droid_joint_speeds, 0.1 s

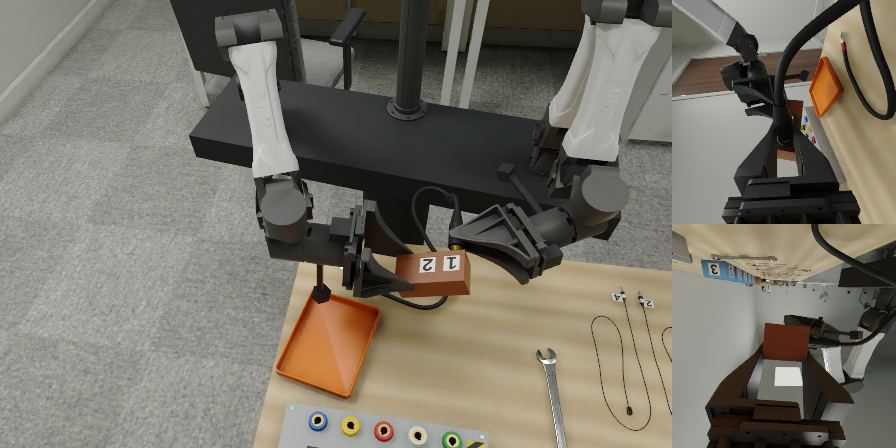R joints 30 41 97 -38 21 -7, 440 103 148, -17 98 -6, -98 -17 5, 50. L joints -6 5 156 -52 30 75, 369 161 164, 56 -81 -15, -10 12 -99, 21. Camera 854 154 754, -60 -23 -77, -31 95 -4

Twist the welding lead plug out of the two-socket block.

[0.00, 0.03, -0.03, 0.01, -0.10, 0.05, 0.48, 0.00, -0.02, 0.10, -0.11, -0.01, 0.05, 0.86]
